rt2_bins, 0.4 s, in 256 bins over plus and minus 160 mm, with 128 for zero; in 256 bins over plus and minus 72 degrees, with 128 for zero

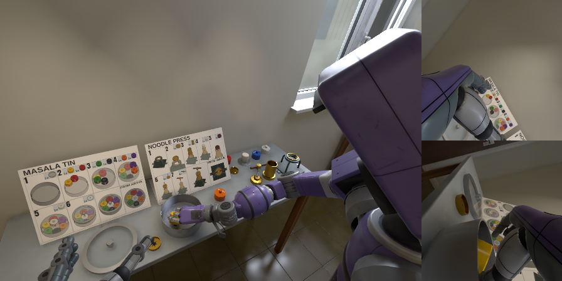R 552 -89 906, 71 -23 -67, 56 75 34, 47, tips 15 4 124, 15 89 125, 6 43 74, -10 40 66. L 428 245 1333, 47 -86 -18, -87 -49 10, 96, tips 15 12 123, 21 -106 124, 4 -106 125, -13 -107 122. Base. Camera 235 318 1631, 37 -75 -55, -88 -47 6

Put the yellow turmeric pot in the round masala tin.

0 139 127 112 128 128 128 131 128 128 128 128 128 128 128 128 128 128 128 128 128 128 128 128 128 128 0 128 128 128 128 128 128 128 128 128 128 128 128 128 128 128
